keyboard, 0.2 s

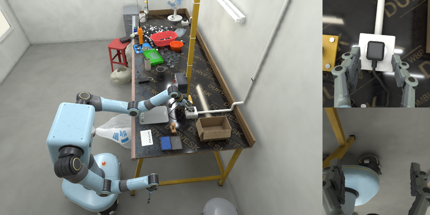R -123 1433 495, -24 97 -2, 10 0 -100, 104. L 196 1038 976, 56 82 13, 16 4 -99, 55. Camera 1871, -1 73 69, 100 1 0

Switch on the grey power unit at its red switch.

L> a1 r1
